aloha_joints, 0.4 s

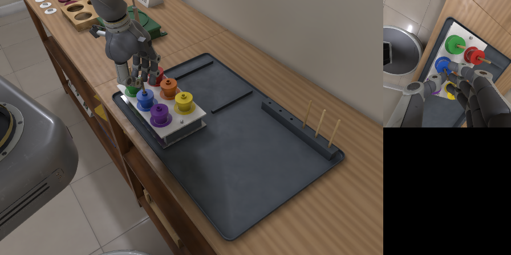R joints 2 39 27 129 -78 22 74, 477 164 156, 17 2 -99, 97 16 17, 2, tips 0 -13 176, 30 10 177, 0 12 179, -30 9 178. Torso joints 936. Camera 50 -412 690, 50 47 -73, 63 -77 -6
[0.029, 0.673, 0.470, 2.246, -1.367, 0.386, 1.293, 0.01, 0.000, -0.013, 0.176, 0.030, 0.010, 0.177, 0.000, 0.012, 0.179, -0.030, 0.009, 0.178, 0.936]

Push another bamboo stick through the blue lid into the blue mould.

[-0.017, 0.697, 0.420, 2.239, -1.434, 0.354, 1.382, 0.00, 0.000, -0.011, 0.175, 0.030, 0.010, 0.177, 0.000, 0.010, 0.178, -0.030, 0.009, 0.178, 0.936]
